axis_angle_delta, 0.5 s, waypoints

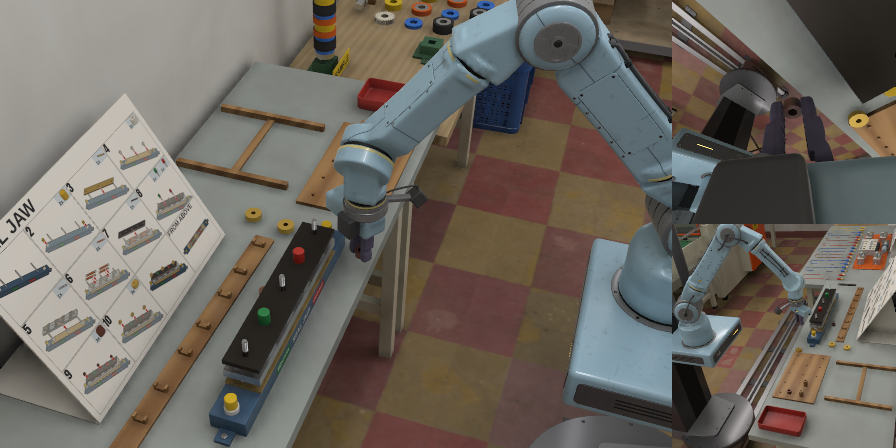R 531 131 67, 0 0 -100, 83 -55 0, 17. Base. Camera 238 1088 1003, 25 -71 -66, -94 -33 0

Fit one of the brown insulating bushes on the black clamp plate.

position: 7.0 15.8 8.9; rotation: -0.01 0.02 -1.00 9.8; gripper: 0.9
base: 0.0 0.0 0.0
